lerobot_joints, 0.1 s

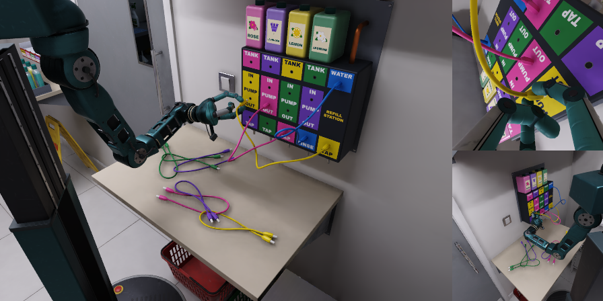R joints -47 13 90 -106 -94 -11, 543 171 1223, 96 -16 24, 19 98 -12, 23, tips 0 29 106, 14 8 150, -12 7 149. Torso joints 823. Base. Camera 338 -815 1713, 12 82 -56, 99 -16 -2
{"j1.pos": -47.3, "j2.pos": 13.4, "j3.pos": 90.0, "j4.pos": -106.4, "j5.pos": -94.0, "j6.pos": -11.2, "grip.pos": 16, "thumb_x.pos": 0.0, "thumb_y.pos": 29.4, "thumb_z.pos": 106.5, "index_x.pos": 13.7, "index_y.pos": 7.9, "index_z.pos": 150.5, "middle_x.pos": -12.2, "middle_y.pos": 7.0, "middle_z.pos": 149.4, "t1.pos": 822.7, "forward.pos": 0.0, "left.pos": 0.0, "turn_left.pos": 0.0}

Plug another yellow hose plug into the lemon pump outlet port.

{"j1.pos": -47.5, "j2.pos": 13.9, "j3.pos": 89.4, "j4.pos": -106.4, "j5.pos": -94.7, "j6.pos": -11.5, "grip.pos": 6, "thumb_x.pos": 0.0, "thumb_y.pos": 29.4, "thumb_z.pos": 105.6, "index_x.pos": -8.5, "index_y.pos": -5.2, "index_z.pos": 134.9, "middle_x.pos": 8.4, "middle_y.pos": -5.1, "middle_z.pos": 134.9, "t1.pos": 822.7, "forward.pos": 0.0, "left.pos": 0.0, "turn_left.pos": 0.0}
